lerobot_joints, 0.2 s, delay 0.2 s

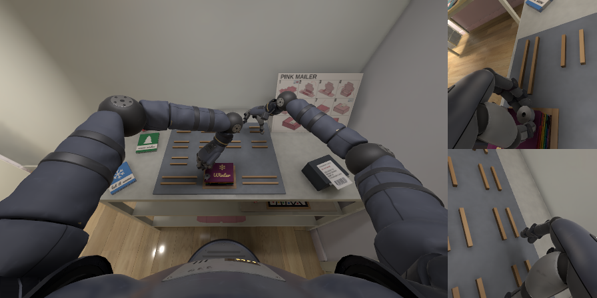R joints 64 30 -65 65 77 -53 -19, 681 -150 89, 1 2 -100, 71 71 2, 95, tips 16 -9 124, 24 102 126, 7 102 126, -10 40 66, -21 39 59. L joints 87 5 -113 76 101 -103 -167, 469 67 72, 0 0 -100, 53 -85 0, 19, tips 15 -30 124, 24 -64 125, 6 -64 125, -10 -43 56, -22 -42 51. Torso joints 712. Base. Head 0 52. Camera 126 0 616, 61 0 -79, 0 -100 0
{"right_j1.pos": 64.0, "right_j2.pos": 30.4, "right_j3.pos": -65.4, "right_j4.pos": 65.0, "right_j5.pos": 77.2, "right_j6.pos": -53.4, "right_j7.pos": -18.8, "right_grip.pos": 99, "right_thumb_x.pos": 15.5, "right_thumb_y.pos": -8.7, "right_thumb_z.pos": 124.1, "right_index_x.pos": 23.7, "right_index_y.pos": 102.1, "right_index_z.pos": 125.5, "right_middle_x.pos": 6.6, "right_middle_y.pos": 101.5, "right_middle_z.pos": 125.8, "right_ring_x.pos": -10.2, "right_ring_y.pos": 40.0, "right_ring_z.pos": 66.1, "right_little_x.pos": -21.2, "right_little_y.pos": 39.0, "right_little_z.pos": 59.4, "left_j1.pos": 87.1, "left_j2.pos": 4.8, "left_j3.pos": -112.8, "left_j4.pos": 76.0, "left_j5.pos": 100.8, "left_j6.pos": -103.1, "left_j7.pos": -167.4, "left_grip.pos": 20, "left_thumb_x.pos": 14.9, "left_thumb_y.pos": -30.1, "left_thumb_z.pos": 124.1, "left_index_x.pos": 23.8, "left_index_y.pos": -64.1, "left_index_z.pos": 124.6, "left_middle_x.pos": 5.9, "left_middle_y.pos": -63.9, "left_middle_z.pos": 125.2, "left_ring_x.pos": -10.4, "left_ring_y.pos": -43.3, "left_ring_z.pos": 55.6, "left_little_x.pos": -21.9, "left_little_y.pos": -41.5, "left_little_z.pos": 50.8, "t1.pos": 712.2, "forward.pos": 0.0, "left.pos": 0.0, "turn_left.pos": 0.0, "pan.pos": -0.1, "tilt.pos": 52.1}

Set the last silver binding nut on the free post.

{"right_j1.pos": 64.1, "right_j2.pos": 30.3, "right_j3.pos": -65.4, "right_j4.pos": 65.0, "right_j5.pos": 77.2, "right_j6.pos": -53.5, "right_j7.pos": -18.8, "right_grip.pos": 99, "right_thumb_x.pos": 15.6, "right_thumb_y.pos": -8.8, "right_thumb_z.pos": 124.1, "right_index_x.pos": 23.7, "right_index_y.pos": 102.3, "right_index_z.pos": 125.6, "right_middle_x.pos": 5.9, "right_middle_y.pos": 101.3, "right_middle_z.pos": 125.5, "right_ring_x.pos": -10.2, "right_ring_y.pos": 40.0, "right_ring_z.pos": 66.2, "right_little_x.pos": -20.9, "right_little_y.pos": 39.0, "right_little_z.pos": 59.4, "left_j1.pos": 84.2, "left_j2.pos": 7.1, "left_j3.pos": -108.6, "left_j4.pos": 70.4, "left_j5.pos": 107.8, "left_j6.pos": -102.9, "left_j7.pos": -153.6, "left_grip.pos": 27, "left_thumb_x.pos": 14.8, "left_thumb_y.pos": -25.9, "left_thumb_z.pos": 124.5, "left_index_x.pos": 24.0, "left_index_y.pos": -68.5, "left_index_z.pos": 124.8, "left_middle_x.pos": 5.9, "left_middle_y.pos": -68.3, "left_middle_z.pos": 125.3, "left_ring_x.pos": -10.2, "left_ring_y.pos": -42.7, "left_ring_z.pos": 55.7, "left_little_x.pos": -21.4, "left_little_y.pos": -41.5, "left_little_z.pos": 50.7, "t1.pos": 712.1, "forward.pos": 0.0, "left.pos": 0.0, "turn_left.pos": 0.0, "pan.pos": 0.0, "tilt.pos": 52.0}
